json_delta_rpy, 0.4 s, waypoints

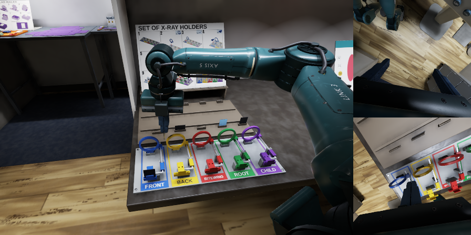R 471 -202 124, 0 0 -100, -53 -85 0, 0. L 284 379 242, 0 0 -100, 0 100 0, 110. Base. Head -29 37. Camera 105 -42 463, 70 -39 -60, -48 -87 0

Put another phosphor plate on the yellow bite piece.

{"right": {"position": {"x": -46.9, "y": 1.4, "z": -2.8}, "rotation": {"roll": -0.2, "pitch": -0.2, "yaw": 43.5}}, "left": {"position": {"x": 0.1, "y": -0.1, "z": 0.1}}, "base": {"forward": 0.4, "left": -0.3, "turn_left": 0.0}, "head": {"pan": 0.1, "tilt": 0.0}}
